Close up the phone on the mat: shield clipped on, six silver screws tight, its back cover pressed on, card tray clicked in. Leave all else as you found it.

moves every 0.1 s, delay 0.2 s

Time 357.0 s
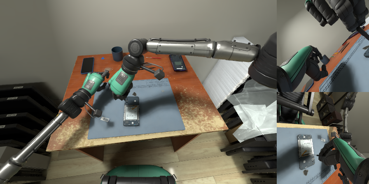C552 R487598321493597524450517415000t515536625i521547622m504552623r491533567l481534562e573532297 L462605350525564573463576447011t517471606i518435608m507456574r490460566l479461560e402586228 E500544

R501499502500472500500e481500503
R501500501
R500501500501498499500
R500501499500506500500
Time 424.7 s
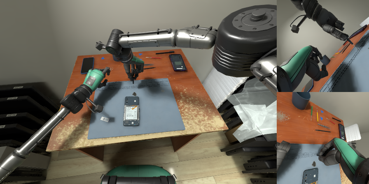C552 R495600350505597474549520585000t515536625i521549623m504552623r491533567l481534562e551524298 L463605354525564573463576447011t517471606i518435608m507456574r490460566l479461560e402585233 E500544

hold
hold
R500499500
hold
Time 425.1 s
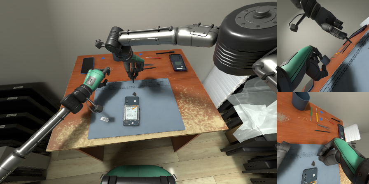C552 R495598350505597474549520585000t515536625i521549623m504552623r491533567l481534562e551524298 L463605354525564573463576447011t517471606i518435608m507456574r490460566l479461560e402585233 E500544

hold
hold
hold
hold
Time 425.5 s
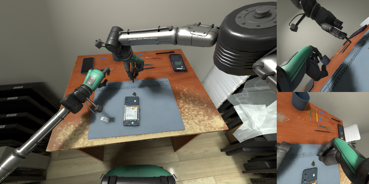C552 R495598350505597474549520585000t515536625i521549623m504552623r491533567l481534562e551524298 L463605354525564573463576447011t517471606i518435608m507456574r490460566l479461560e402585233 E500544

hold
hold
hold
hold
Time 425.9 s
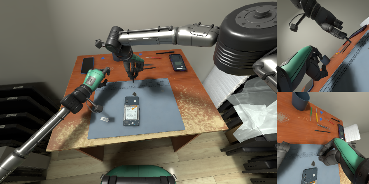C552 R495598350505597474549520585000t515536625i521549623m504552623r491533567l481534562e551524298 L463605354525564573463576447011t517471606i518435608m507456574r490460566l479461560e402585233 E500544

hold
hold
hold
hold
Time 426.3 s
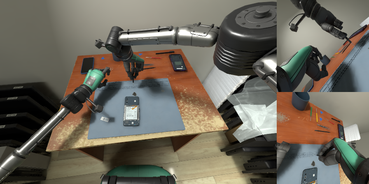C552 R495598350505597474549520585000t516536625i521549623m504552623r491533567l481534562e551524298 L463605354525564573463576447011t517471606i518435608m507456574r490460566l479461560e402585233 E500544

hold
hold
hold
hold
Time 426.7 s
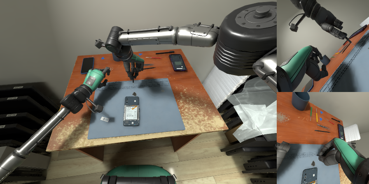C552 R495598350505597474549520585000t516536625i521549623m504552623r491533567l481534562e551524298 L463605354525564573463576447011t517471606i518435608m507456574r490460566l479461560e402585233 E500544

hold
hold
hold
hold
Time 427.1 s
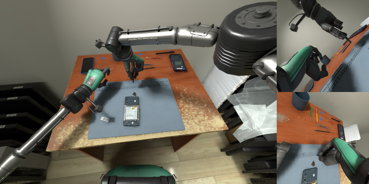C552 R495598350505597474549520585000t516536625i521549623m504552623r491533567l481534562e551524298 L463605354525564573463576447011t517471606i518435608m507456574r490460566l479461560e402585233 E500544

hold
hold
hold
hold
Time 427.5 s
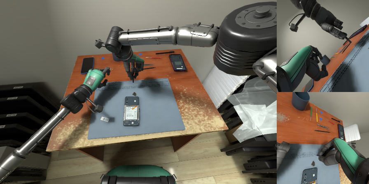C552 R495598350505597474549520585000t516536625i521549623m504552623r491533567l481534562e551524298 L463605354525564573463576447011t517471606i518435608m507456574r490460566l479461560e402585233 E500544

hold
hold
hold
hold
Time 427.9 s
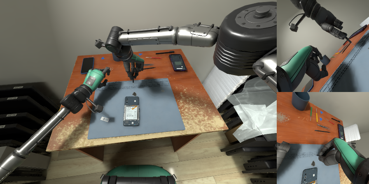C552 R495598350505597474549520585000t516536625i521549623m504552623r491533567l481534562e551524298 L463605354525564573463576447011t517471606i518435608m507456574r490460566l479461560e402585233 E500544

hold
hold
hold
hold
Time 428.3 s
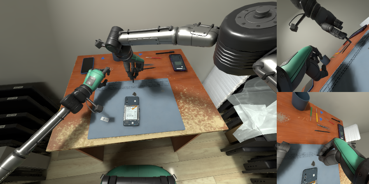C552 R495598350505597474549520585000t516536625i521549623m504552623r491533567l481534562e551524298 L463605354525564573463576447011t517471606i518435608m507456574r490460566l479461560e402585233 E500544

hold
hold
hold
hold
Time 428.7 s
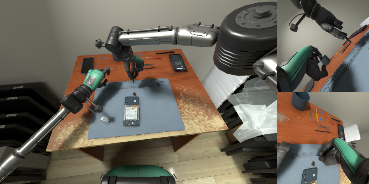C552 R495598350505597474549520585000t516536625i521549623m504552623r491533567l481534562e551524298 L463605354525564573463576447011t517471606i518435608m507456574r490460566l479461560e402585233 E500544

hold
hold
hold
R500497501
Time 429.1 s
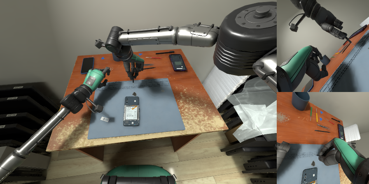C552 R495598350505597474549520585000t516536625i521549623m504552623r491533567l481534562e551524298 L463605354525564573463576447011t517471606i518435608m507456574r490460566l479461560e402585233 E500544

R499496501500498500500
R497496499500490500500
R496498495500480500500
R495499491500466500500e520491500
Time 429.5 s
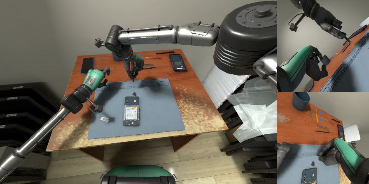C552 R494597351506597475545520587000t516536625i521549623m504552623r491533567l481534562e551523298 L463605354525564573463576447011t517471606i518435608m507456574r490460566l479461560e402585233 E500544

R494500487501455500500e525490500
R494500485501450500500e531491498
R495500484500449500500e529495498
R495500484500449500500e529498497
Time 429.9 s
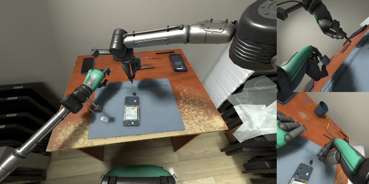C552 R492597346520597484483520597000t516536625i521549623m504552623r491533567l481534562e561520298 L463605354525564573463576447011t517471606i518435608m507456574r490460566l479461560e402585233 E500544

R495500485500449501500e528501496
R496499485500449501500e525504496
R497499485500449500500e521506496
R498500485500449500500e517510497
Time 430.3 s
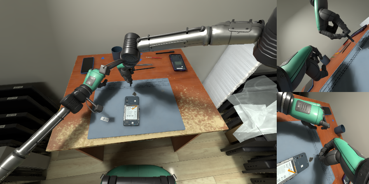C553 R491597341526597499430520568000t516536625i521549623m504552623r491533567l481534562e571519296 L463604354525564573463576447011t517471606i518435608m507456574r490460566l479461560e402585233 E500544

R498500486500449500500e513514498
R498500487499449500500e510518498
R498500487499449500500e504520499
R498500487500449501500e497520501
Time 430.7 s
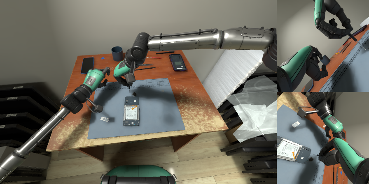C552 R490597335521596516402520506000t516536625i521549623m504552623r491533567l481534562e577524296 L463605354525564573463576447011t517471606i518435608m507456574r490460566l479461560e402586233 E500544

R499500487500449501500e491518502
R499500488500448500500e485515503
R499500489500448500500e479511504
R498501489500448500500e474509505
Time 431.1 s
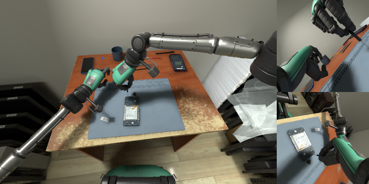C552 R488597330503597526427520434000t516536625i521549623m504552623r491533567l481534562e574531296 L463605355525564573463576447011t517471606i518435608m507456574r490460566l479461560e402585233 E500544

R498500490500450500500e473505504
R498500492500459500500
R499500495500470500500
R500501497
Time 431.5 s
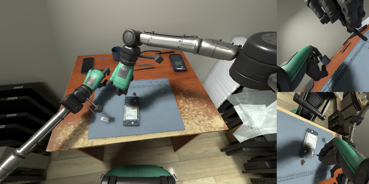C552 R487597327488597523475519405000t516536625i521549623m504552623r491533567l481534562e565534298 L463605355525564573463576447011t517471606i518435608m507456574r490460566l479461560e402585233 E500544

R500502499501497499500
R500502500501504499500
R500501500500506500500
R500500500500506500500
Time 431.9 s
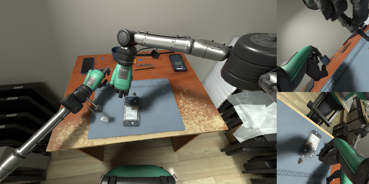C552 R487598326486597522486520403000t516536625i521549623m504552623r491533567l481534562e563535298 L463605355525564573463576447011t517471606i518435608m507456574r490460566l479461560e403586233 E500544

R500500499500504500500
hold
R500500500500501500500
hold
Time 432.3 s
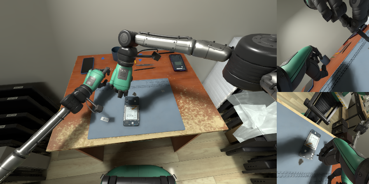C552 R487598326487597523480520404000t516536625i521549623m504552623r491533567l481534562e564535298 L463605355525564573463576447011t517471606i518435608m507456574r490460566l479461560e402586233 E500544

hold
hold
hold
hold
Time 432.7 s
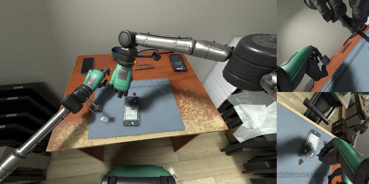C552 R487598326487597523479520404000t516536625i521549623m504552623r491533567l481534562e564535298 L463605355525564573463576447011t517471606i518435608m507456574r490460566l479461560e402586233 E500544

hold
hold
hold
hold
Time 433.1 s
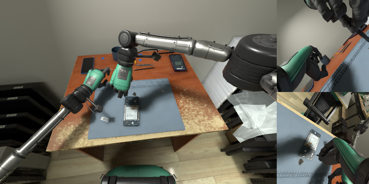C552 R487598326487597523479520404000t516536625i521549623m504552623r491533567l481534562e564535298 L463605355525564573463576447011t517471606i518435608m507456574r490460566l479461560e402586233 E500544

hold
hold
hold
hold
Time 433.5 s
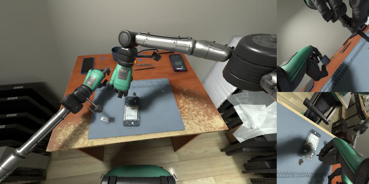C552 R487598326487597523479520404000t516536625i521549623m504552623r491533567l481534562e564535298 L463605355525564573463576447011t517471606i518435608m507456574r490460566l479461560e402586233 E500544

hold
hold
hold
hold
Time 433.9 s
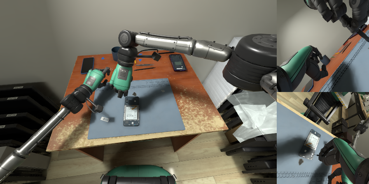C552 R487598326487597523479520404000t516536625i521549623m504552623r491533567l481534562e564535298 L463605355525564573463576447011t517471606i518435608m507456574r490460566l479461560e402586233 E500544

hold
hold
hold
hold
hold
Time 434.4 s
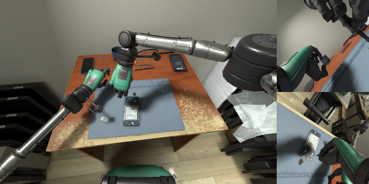C552 R487598326487597523479520404000t516536625i521549623m504552623r491533567l481534562e564535298 L463605355525564573463576447011t517471606i518435608m507456574r490460566l479461560e402586233 E500544

hold
hold
hold
hold
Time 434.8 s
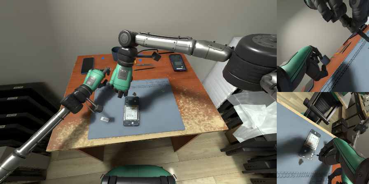C552 R487598326487597523479520404000t516536625i521549623m504552623r491533567l481534562e564535298 L463605355525564573463576447011t517471606i518435608m507456574r490460566l479461560e402586233 E500544

hold
hold
hold
hold
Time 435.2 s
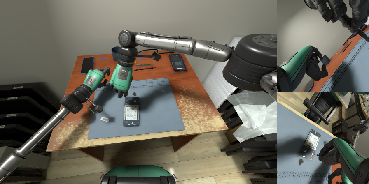C552 R487598326487597523479520404000t516536625i521549623m504552623r491533567l481534562e564535298 L463605355525564573463576447011t517471606i518435608m507456574r490460566l479461560e402586233 E500544

hold
hold
hold
hold
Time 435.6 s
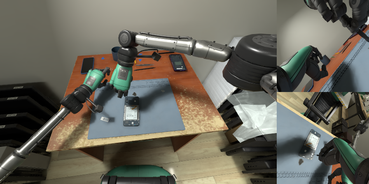C552 R487598326487597523479520404000t516536625i521549623m504552623r491533567l481534562e564535298 L463605355525564573463576447011t517471606i518435608m507456574r490460566l479461560e402586233 E500544

hold
hold
hold
hold
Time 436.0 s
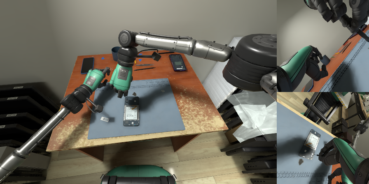C552 R487598326487597523479520404000t516536625i521549623m504552623r491533567l481534562e564535298 L463605355525564573463576447011t517471606i518435608m507456574r490460566l479461560e402586233 E500544

hold
hold
hold
hold
